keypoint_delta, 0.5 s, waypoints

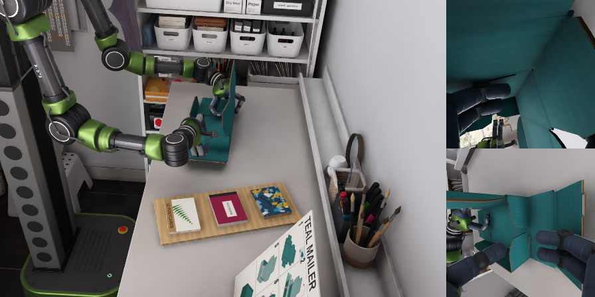R -22 830 1182, 34 66 67, -2 72 -69, 34, tips 0 -25 129, 12 26 130, -12 26 130. L 65 900 1441, 22 58 -78, 93 -36 -1, 37, tips 0 31 130, 12 -19 128, -12 -27 131. Base. Camera 923, 3 59 81, 100 -5 0

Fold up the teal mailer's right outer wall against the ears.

R507534491482567446477532441t500504500i500496500m500496500 L497509500505497500497501500t500499500i500493503m500500500 B500500500
